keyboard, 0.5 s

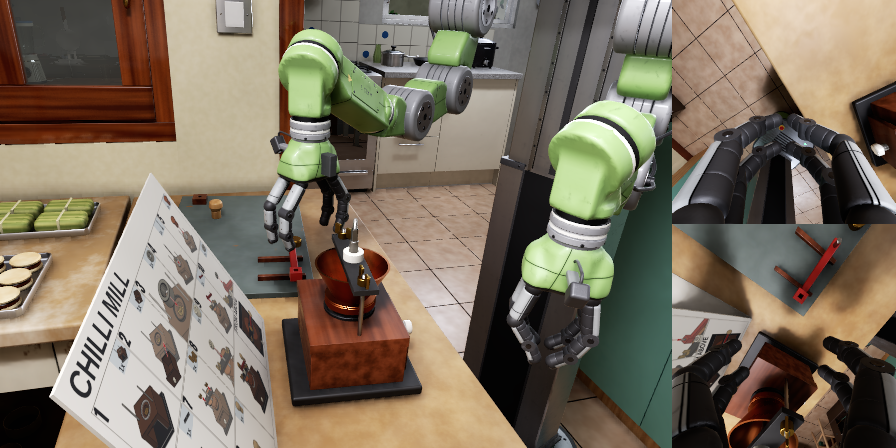R -30 333 703, 0 100 -1, 72 1 69, 91, tips 18 -55 147, 18 52 147, -18 48 147, -18 -51 147. L 275 374 481, 0 100 0, -94 0 33, 4, tips 18 10 147, 18 -10 147, -18 -10 147, -18 10 147. Base. Camera 490, 2 42 91, 100 -5 0

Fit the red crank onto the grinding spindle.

R> a27 f76 w101 e30 x38 thumb 0 15 -7 index 0 -19 -16 middle 0 -19 -15 ring 0 18 -16 L> x1
